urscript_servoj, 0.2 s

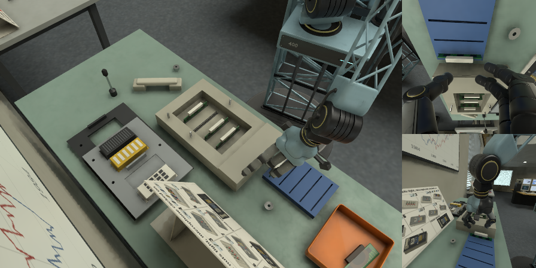R joints -35 33 -25 112 -7 46 34, 628 67 104, -6 -34 -94, 96 -27 4, 49, tips 0 -48 176, 30 41 178, 0 24 175, -30 126 155. Torso joints 481. Base. Camera 1115 100 899, -46 -30 -84, -50 87 -3
servoj([-0.6178, 0.5839, -0.4401, 1.9536, -0.1196, 0.7946, 0.5967])
rq_move(173)
set_thumb([0.000, -0.048, 0.176])
set_index([0.030, 0.041, 0.178])
set_middle([0.000, 0.024, 0.175])
set_ring([-0.030, 0.126, 0.155])
set_torso([0.481])
set_base([0.000, 0.000, 0.0000])

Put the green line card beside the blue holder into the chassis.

servoj([-0.5722, 0.6365, -0.4296, 1.9160, -0.1087, 0.7681, 0.5652])
set_thumb([0.000, -0.049, 0.176])
set_middle([0.000, 0.024, 0.176])
